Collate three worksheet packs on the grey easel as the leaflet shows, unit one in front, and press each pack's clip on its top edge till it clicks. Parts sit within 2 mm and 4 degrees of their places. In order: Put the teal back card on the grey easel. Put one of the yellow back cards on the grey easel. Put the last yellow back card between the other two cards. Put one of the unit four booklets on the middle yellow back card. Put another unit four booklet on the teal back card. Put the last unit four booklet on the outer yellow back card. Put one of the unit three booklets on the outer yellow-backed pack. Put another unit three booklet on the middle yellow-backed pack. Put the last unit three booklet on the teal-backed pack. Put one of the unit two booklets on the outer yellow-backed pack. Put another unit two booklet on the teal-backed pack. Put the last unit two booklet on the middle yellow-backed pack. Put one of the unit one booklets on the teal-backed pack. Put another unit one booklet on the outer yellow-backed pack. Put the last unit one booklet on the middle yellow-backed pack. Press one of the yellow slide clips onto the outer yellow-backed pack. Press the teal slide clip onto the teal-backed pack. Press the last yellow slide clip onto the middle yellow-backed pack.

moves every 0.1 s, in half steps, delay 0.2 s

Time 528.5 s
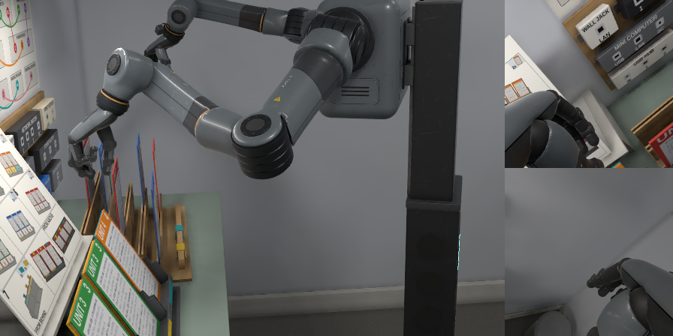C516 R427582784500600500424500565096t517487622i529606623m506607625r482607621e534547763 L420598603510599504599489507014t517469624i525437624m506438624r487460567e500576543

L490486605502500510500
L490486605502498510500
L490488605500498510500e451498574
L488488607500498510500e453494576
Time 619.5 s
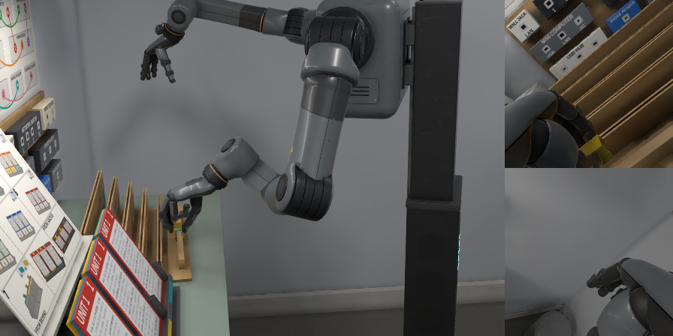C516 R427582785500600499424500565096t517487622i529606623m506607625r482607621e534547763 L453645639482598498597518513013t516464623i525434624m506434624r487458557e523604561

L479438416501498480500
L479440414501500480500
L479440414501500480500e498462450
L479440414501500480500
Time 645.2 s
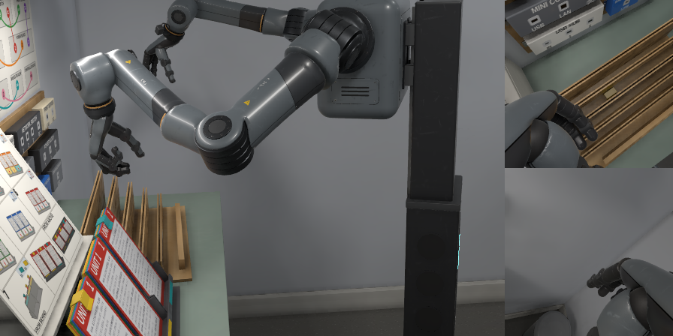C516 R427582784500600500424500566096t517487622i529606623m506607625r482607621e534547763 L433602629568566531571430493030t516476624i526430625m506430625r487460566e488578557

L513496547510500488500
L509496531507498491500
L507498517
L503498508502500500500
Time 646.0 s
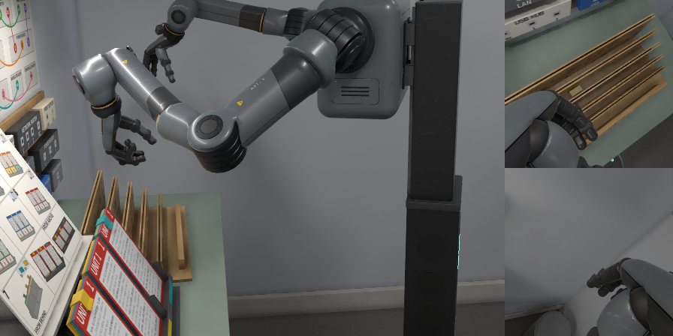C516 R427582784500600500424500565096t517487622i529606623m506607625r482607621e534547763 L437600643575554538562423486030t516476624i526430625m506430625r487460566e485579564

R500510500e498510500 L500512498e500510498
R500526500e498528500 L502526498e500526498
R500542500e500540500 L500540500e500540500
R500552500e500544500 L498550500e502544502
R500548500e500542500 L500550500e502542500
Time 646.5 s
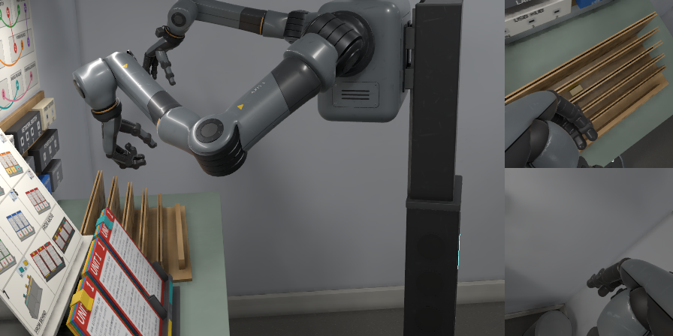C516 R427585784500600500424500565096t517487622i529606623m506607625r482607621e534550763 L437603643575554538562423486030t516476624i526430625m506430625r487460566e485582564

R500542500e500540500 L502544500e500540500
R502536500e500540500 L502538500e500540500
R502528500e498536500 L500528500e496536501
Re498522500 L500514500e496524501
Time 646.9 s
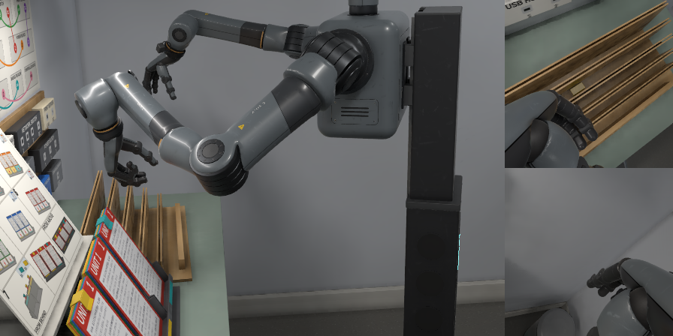C516 R427597784500600499424500565096t517487622i529606623m506607625r482607621e534562763 L437615643575554538562423486030t516476624i526430625m506430625r487460566e485594564

R500502500 L500502500
hold
hold
hold
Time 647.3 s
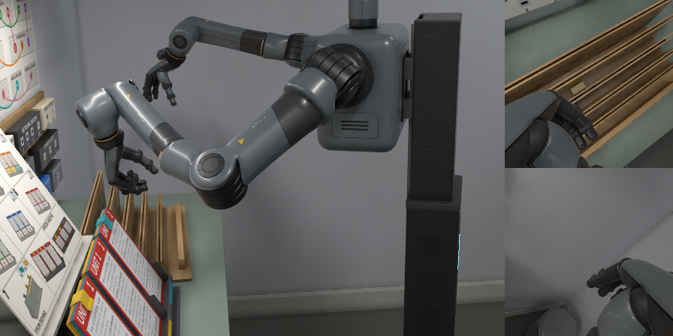C516 R427599784500600499424500565096t517487622i529606623m506607625r482607621e534564763 L437617643575554538562423486030t516476624i526430625m506430625r487460566e485597564

hold
L500500498
L499500496 B500500499
R504500501500502500500 B500500497
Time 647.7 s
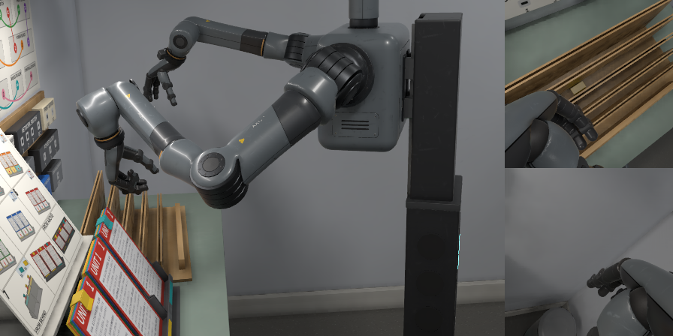C516 R427600784500600500424500565096t517487622i529606623m506607625r482607621e534564763 L437617643575554538562423486030t516476624i526430625m506430625r487460566e485597564

R507500505 L502500498 B500500496
R507500507 L502500498 B500500494
R505500507 L501500496500498500500 B500500493
R505498507500502500500 L501500492 B500500492
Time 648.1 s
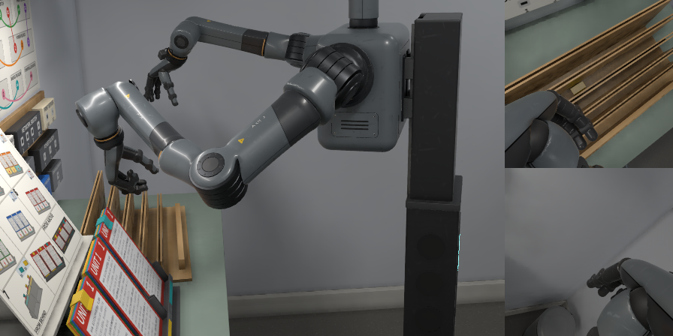C516 R428600786500600500425500567096t517487622i529606623m506607625r482607621e536564763 L437617643575554538562423486030t516476624i526430625m506430625r487460566e484597564

R505498505 L500500488500498500500 B500500492
R504498501 L500500486500498500500 B500500492
R504500501 L500498484500496500500 B500500491
R505500503 L500498484500496500500 B500500489
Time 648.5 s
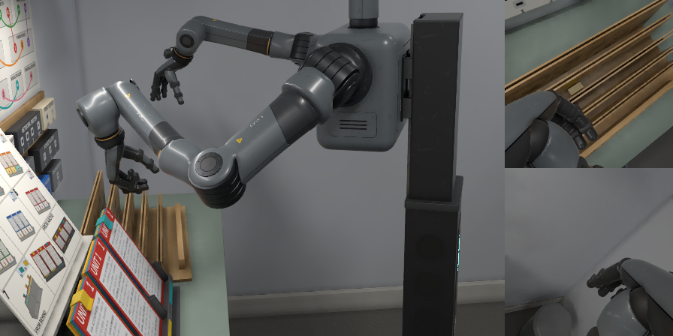C516 R433600791500600499428500569096t517487622i529606623m506607625r482607621e540564765 L437617644576554537562423485030t516476624i526430625m506430625r487460566e483597565

R505500505 L500500484500496500500 B500500488
R507500507500502500500 L501500482500496500500 B500500487
R507500505 L501500478500496500500 B500500486
R505500503 L500500476500496500500 B500500485
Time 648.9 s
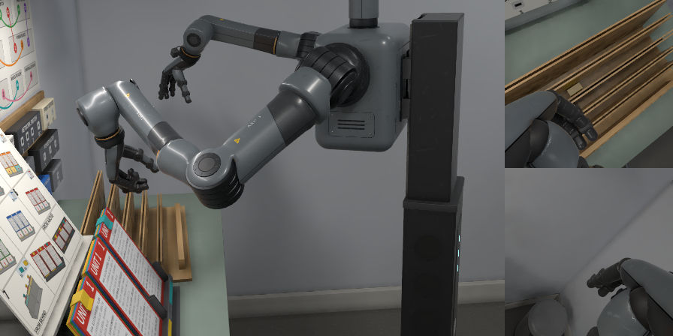C516 R439600796500600500430500572096t517487622i529606623m506607625r482607621e545564766 L437617645576554537562423485030t516476624i526430625m506430625r487460566e482597565

R505500503 L500500474500496500500 B499500485
L500500472500494500500 B499500484
R504498501500502500500 L502500471500494500500 B500500483
R507498503 L499498470500494500500 B500500481
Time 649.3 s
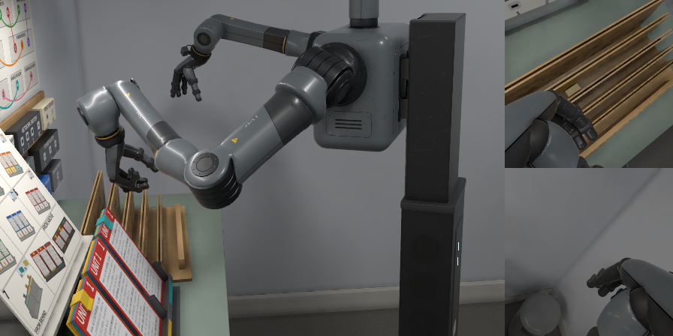C516 R448600803500600500434500575096t517487622i529606623m506607625r482607621e552564768 L437617646576554536562423485030t516476624i526430625m506430625r487460566e482597565

R505500505 L497500468500494500500 B500500481
L499500466500494500500 B500500481
R502500502 L500500464500492498500 B500500481
R504500499 L500500462500492498500 B500500480
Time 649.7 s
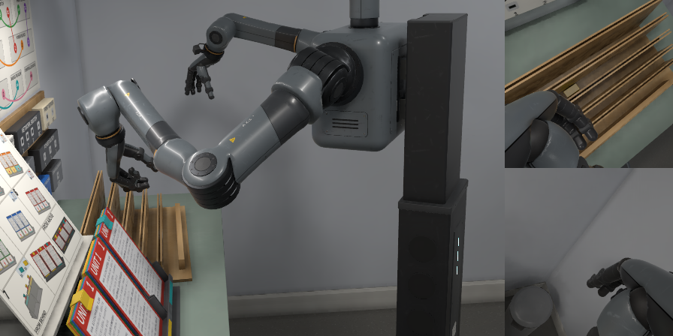C516 R458600811500600500439500579096t517487622i529606623m506607625r482607621e560564769 L437617647576554536562423484030t516476624i526430625m506430625r487460566e480597565

R504498501 L500500464500492500500 B500500479
R505500503 L498500464500492500500 B500500478
R505500503500502500500 L498500462500494500500 B500500478
L500500460500494500500 B499500477
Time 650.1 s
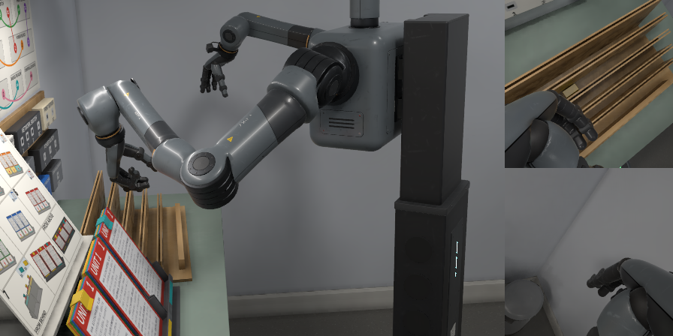C516 R468600817500600500444500583096t517487622i529606623m506607625r482607621e567564770 L437617647576554536562423484030t516476624i526430625m506430625r487460566e480597565

R502498500 L500500458500492500500 B499500477
R504498499 L499500456500490500500 B500500476
L499498456500490500500 B500500476
L500500458500492498500 B500500477
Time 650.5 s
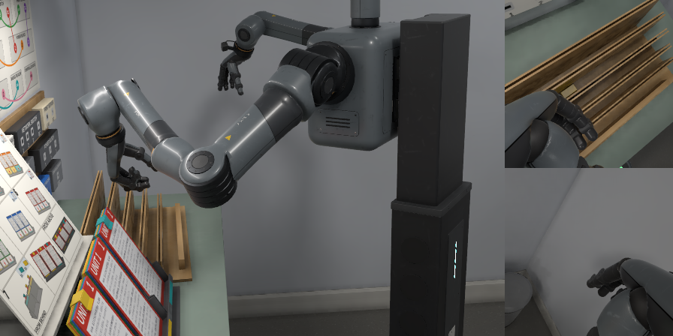C516 R483600825500600500451500587096t517487622i529606623m506607625r482607621e579564770 L437617648576554535562423483030t516476624i526430625m506430625r487460566e479596565

L499500456500492498500 B500500476
R502500500 L499500454500492500500 B500500475
L499500454500492500500 B500500475
L499498454500490500500 B500500476
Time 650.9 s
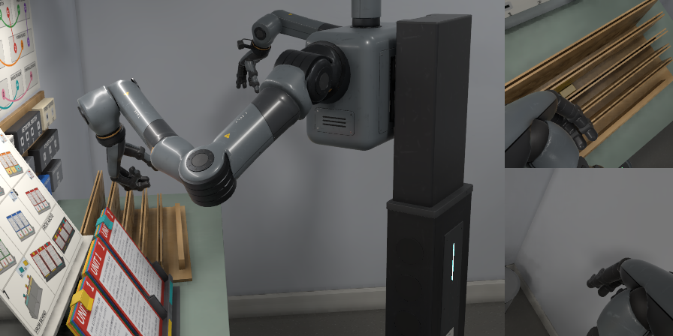C516 R496600831500600500457500590096t517487622i529606623m506607625r482607621e586564769 L437617649577554535561423483030t516476624i526430625m506430625r487460566e479596565

R502500502 L499498454498490500500 B499500476
L499500454498490500500 B499500475
L499500454500492500500 B500500474
R502500500 L499500456500492500500 B500500475
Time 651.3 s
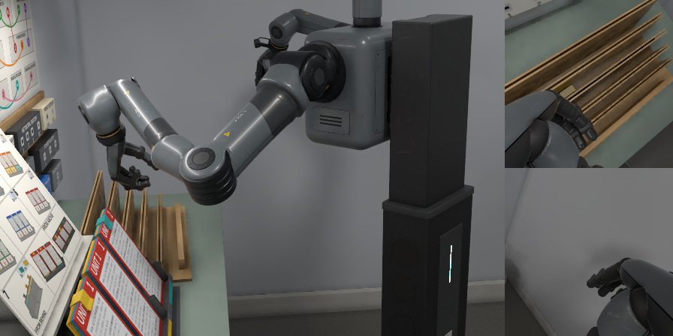C516 R512600837500600500464500593096t517487622i529606623m506607625r482607621e599564767 L437617649576554535562423484030t516476624i526430625m506430625r487460566e480595566

L497500454500490498500 B500500476
R498500500 L499500452500490498500 B500500476
L499500452500492500500 B500500476
L499500454500492500500 B500500476
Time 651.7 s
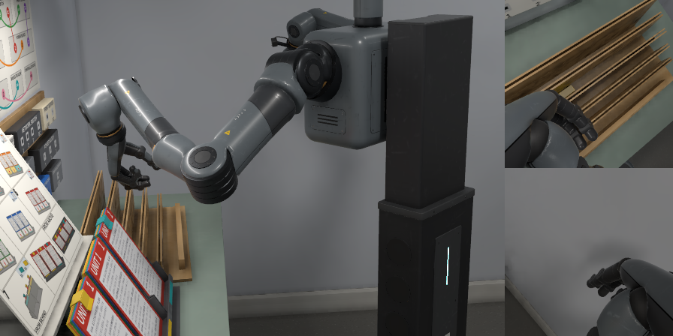C516 R526600840500600500471500596096t517487622i529606623m506607625r482607621e606564766 L437617649577554535562423484030t516476624i526430625m506430625r487460566e480595567

L499500456500492500500 B500500476
R498500498 L499500456500492500500 B500500477
L499500456500490500500 B500500478
R496498499 L499500456500490500500 B499500478
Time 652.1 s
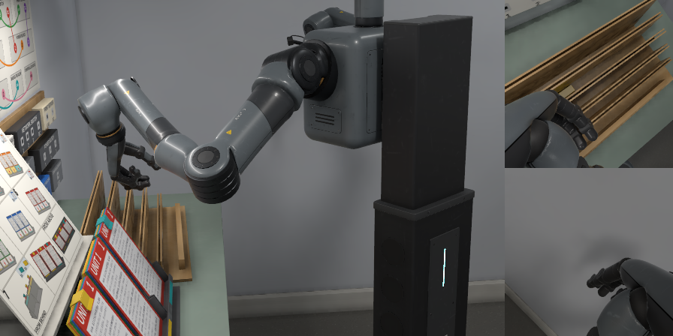C516 R541600843500600500478500598096t517487622i529606623m506607625r482607621e615564763 L437617649577554535562423483030t516476624i526430625m506430625r487460566e481595568

L497500456500492500500 B499500478
L498500458500492498500 B500500478
R498500500 L500500460500492498500 B500500479
R496502501 L498500462498492500500 B500500480
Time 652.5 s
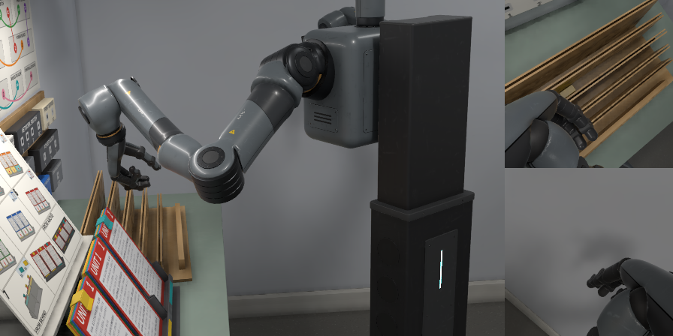C516 R556599845500600500486500599096t517487622i529606623m506607625r482607621e625564759 L437617648576554535562423483030t516476624i526430625m506430625r487460566e483596570

R494500499 L498500460498492500500 B500500481
R496500499500498500500 L498500460500492500500 B500500481
R496500499 L500500464500494500500 B500500482
R496500501 L498500464500494500500 B500500482
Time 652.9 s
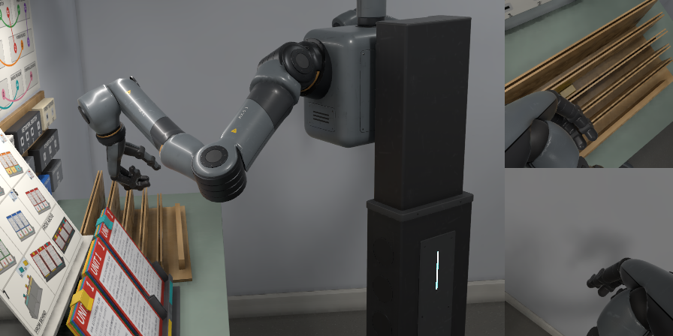C516 R568600846500600500492500600096t517487622i529606623m506607625r482607621e632564756 L437617648576554535562423484030t516476624i526430625m506430625r487460566e485596572

R496500501 L499500466500494500500 B500500483
R496500501 L499500468500494500500 B500500485
R494500499 L499500468500494500500 B500500486
R494500499500498500500 L499500470500494500500 B500500486
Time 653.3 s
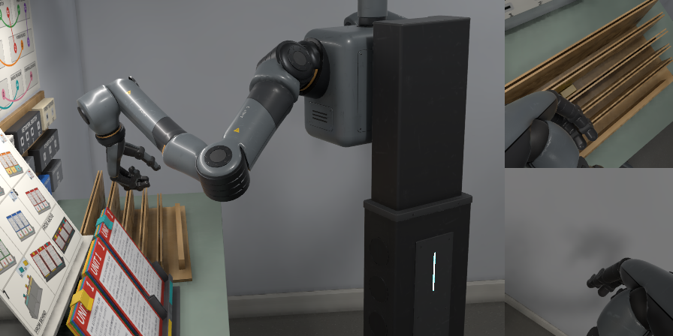C516 R577600846500600500496500600096t517487622i529606623m506607625r482607621e636564754 L437617648576554535562423484030t516476624i526430625m506430625r487460566e486596573

R496500501 L500500472500494500500 B500500486
R496500501 L498498474500494500500 B500500488
R494500501 L498500476500494500500 B500500489
R492500499 L498500476 B500500490
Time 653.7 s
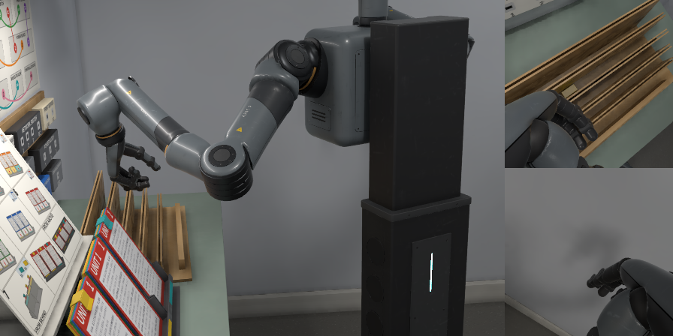C516 R585600845500600500500500600096t517487622i529606623m506607625r482607621e641564751 L437617647576554536562423484030t516476624i526430625m506430625r487460566e488596575

R494498499 L499500478500496500500 B500500491
R494498501500498500500 L501500480500496498500 B500500492
R494500501 L501500482500496500500 B499500492
R494500501 L500500484 B499500493
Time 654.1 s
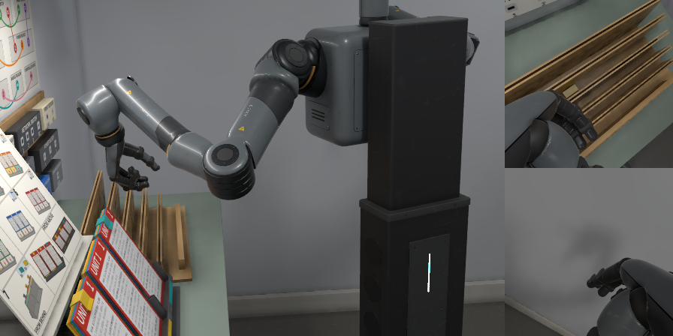C516 R590599845500600500502500600096t517487622i529606623m506607625r482607621e643564749 L437617646576554536562423484030t516476624i526430625m506430625r487460566e489596576

R494500499 L500500486500498500500 B500500495
R494500499 L498500488500496498500 B501500496
R492500501500498500500 L498500490 B500500497
R492500503 L499500492
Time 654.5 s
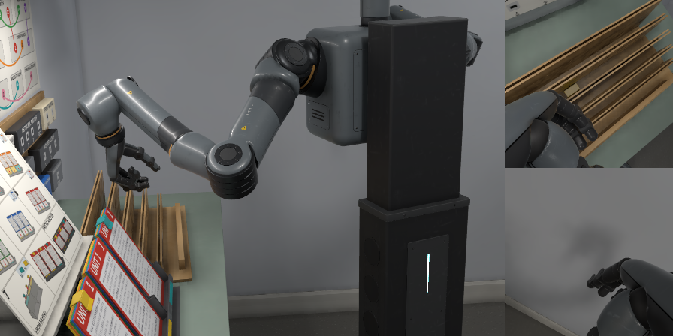C516 R593600845499600500504500600096t517487622i529606623m506607625r482607621e644564748 L437617645576554537562423485030t516476624i526430625m506430625r487460566e490596576

R492500501 L501500492
R494498499 L501500494500498500500
R494500499 L499500496
R496500501500498500500
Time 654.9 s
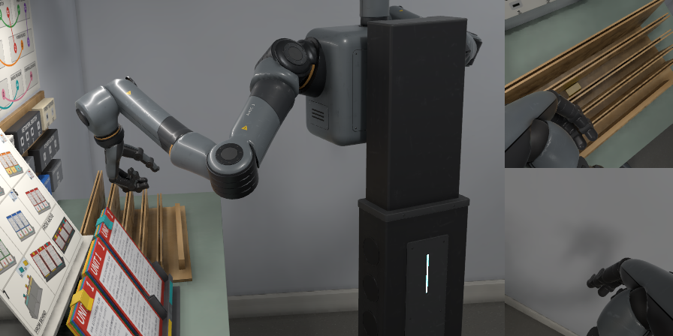C516 R592600845499600500503500600096t517487622i529606623m506607625r482607621e643564748 L437617644576554537562423485030t516476624i526430625m506430625r487460566e491596576

hold
hold
hold
Lt502500500i500498500
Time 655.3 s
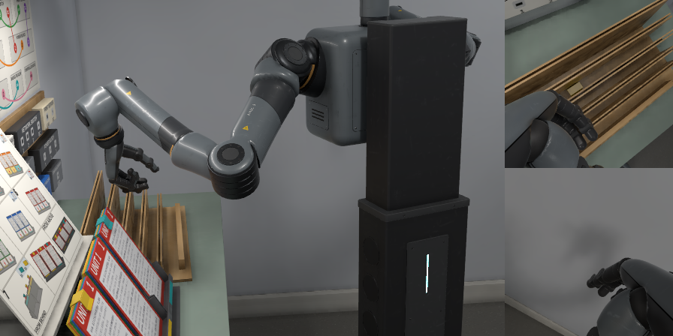C516 R591600845499600500502500600096t517487622i529606623m506607625r482607621e643564748 L437617644576554537562423486030t516476624i526430625m506430625r487460566e491596576

Lt524489499i501485501m500490502r500500504
Lt546470488i504455493m500465503r500496526
Lt549451472i506443482m500436490r498461551
Lt527440459i505450476m500437481r493409535
Lt498448461i504469478m500454475r492405506
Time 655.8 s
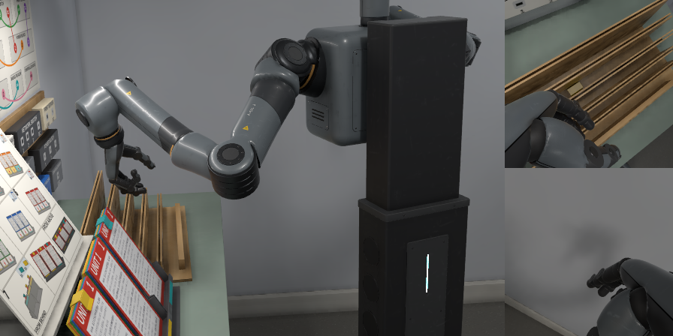C516 R591600845499600500502500600096t517487622i529606623m506607625r482607621e643564748 L437617644576554537562423486042t562450614i530389620m506395628r487455596e491596576

Lt484467476i502486488
Lt487486490i501494493m500490491
Lt494495497m500496496r499491491
L500502498t497498499
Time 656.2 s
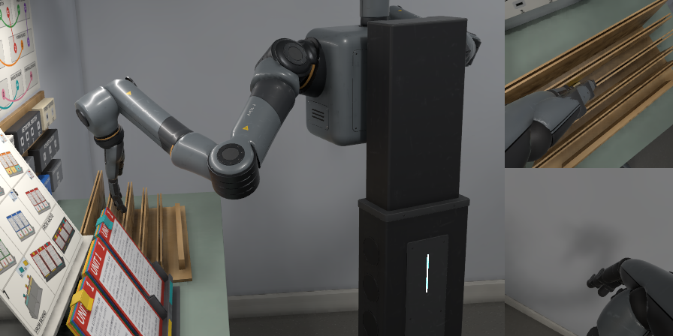C516 R591600845499600500502500600096t517487622i529606623m506607625r482607621e643564748 L437617644576554537562423486029t560399575i533359598m506348603r479361603e491596576

L500508498i500499499m500499498e503492493
L499520496t499499500m500498498e504484487
L499534494e508484485
L499546494500498502500m500497497e511496492
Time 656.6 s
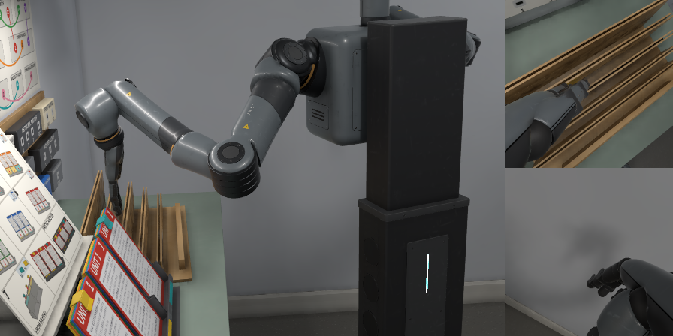C516 R591600845499600500502500600096t517487622i529606623m506607625r482607621e643564748 L437619643576554537562423486028t558397574i533357596m506349604r478356597e491594574

L499562496m500498497
L500574498
L502576500
L502570502m500500499
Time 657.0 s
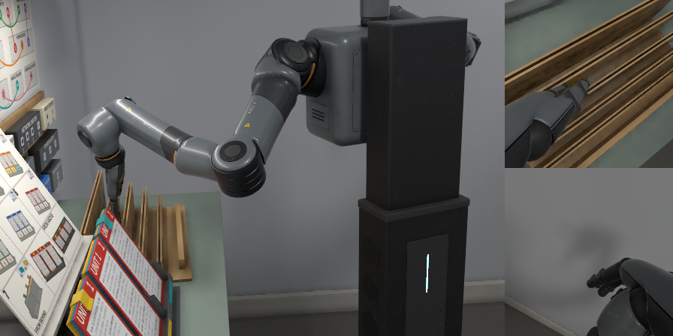C516 R591600845499600500502500600096t517487622i529606623m506607625r482607621e643564748 L436632643575554538563423486028t558397574i533357596m506347602r478355596e494595574

L503556506m500499499r500501502
L502540512
L501524522m500499498r500502502
L499512531m500498497r500503503
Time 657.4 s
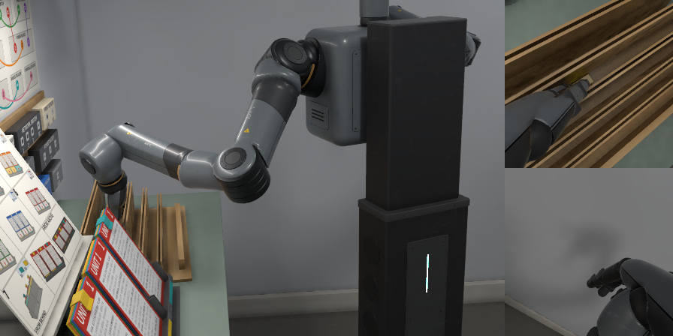C516 R591599845499600500502500600096t517487622i529606623m506607625r482607621e643564748 L436644643575554538563423486028t558397574i533357596m506347602r478354596e495598575

L498504537m500499499
L499500535m500501500
L500500528m500502502r500501501
L503498520
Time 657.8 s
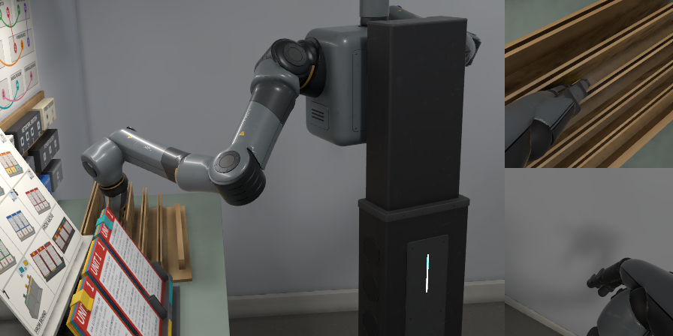C516 R591599845499600500502500600096t517487622i529606623m506607625r482607621e643564749 L435647649574555538563424486029t558397574i533357596m506345600r478356597e492600578

R502500500 L504498512500502498500
hold
hold
L503500508
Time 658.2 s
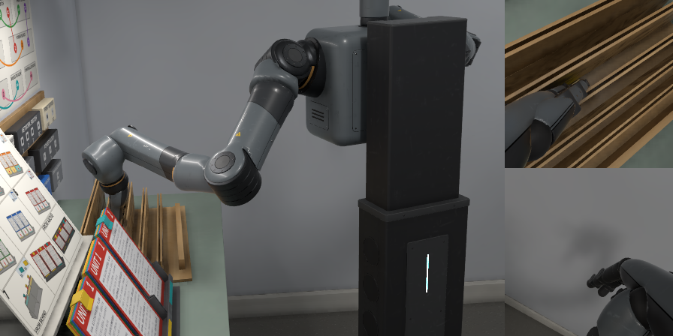C516 R591599845499600500502500600096t517487622i529606623m506607625r482607621e643564748 L434647653575555538563423487028t557396574i533357596m506347601r478356597e490601580

L502500516
L498498529
L496498539r500501502
L494498552
